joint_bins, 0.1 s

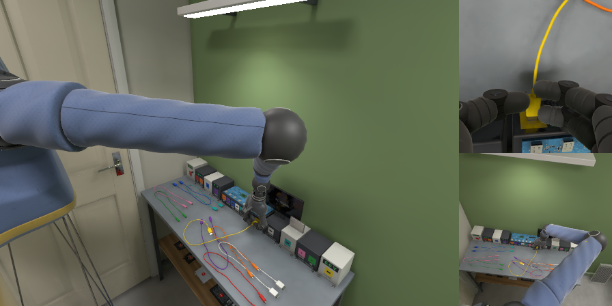R joints 87 51 -123 91 -44 1 47, 769 -403 50, 10 17 -98, 13 98 18, 6, tips 0 -18 160, 15 7 163, -15 14 161. Torso joints 890. Base. Camera 37 -882 814, 69 60 -41, 66 -75 1

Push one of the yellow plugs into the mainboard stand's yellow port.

128 128 128 127 128 129 128 0 128 128 128 128 128 128 128 128 128 128 128 128 128
